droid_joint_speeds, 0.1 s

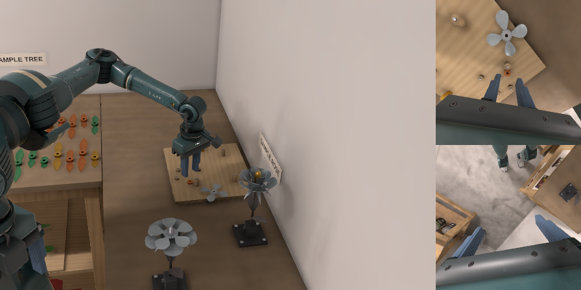R joints 126 41 -99 107 -59 97 -114, 387 -153 1241, 0 0 -100, 0 100 0, 110. L joints 105 107 -117 103 -97 79 -18, 271 562 963, -1 -1 -100, -27 -96 1, 32. Torso joints 485. Base. Camera 825 -409 1800, -36 75 -55, 88 47 6

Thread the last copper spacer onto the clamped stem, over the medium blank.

[0.00, 0.00, 0.00, 0.00, 0.00, 0.00, 0.00, 0.00, -0.13, -0.13, -0.25, -0.15, 0.01, -0.39, -0.01, 0.71, 0.000, 0.000, 0.000, 0.00]
